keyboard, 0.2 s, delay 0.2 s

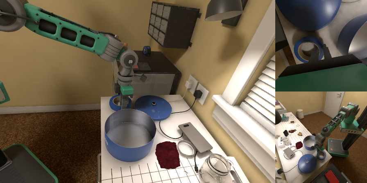R -18 471 560, 0 100 0, 33 0 -94, 18. Camera 503, 6 55 83, 99 -12 0

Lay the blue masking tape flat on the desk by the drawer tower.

> f1 z18
